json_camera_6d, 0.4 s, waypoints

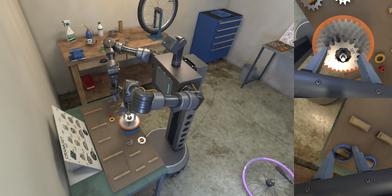R -266 0 1492, -5 73 68, -34 63 -70, 41. L -125 136 1210, -4 73 68, -98 -15 10, 67. Base. Camera 1905, 4 -73 -68
{"right": {"position": [-0.266, 0.000, 1.492], "rotation": [0.938, 0.265, -0.224, -0.344, 0.627, -0.700], "gripper": 0.041}, "left": {"position": [-0.125, 0.136, 1.210], "rotation": [-0.175, 0.664, -0.727, -0.984, -0.148, 0.101], "gripper": 0.067}, "base": [0.000, 0.000, 0.000]}

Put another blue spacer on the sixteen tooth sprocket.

{"right": {"position": [-0.266, 0.000, 1.492], "rotation": [0.938, 0.265, -0.224, -0.344, 0.626, -0.700], "gripper": 0.029}, "left": {"position": [-0.125, 0.139, 1.213], "rotation": [-0.175, 0.664, -0.727, -0.984, -0.149, 0.101], "gripper": 0.079}, "base": [0.000, 0.000, 0.000]}
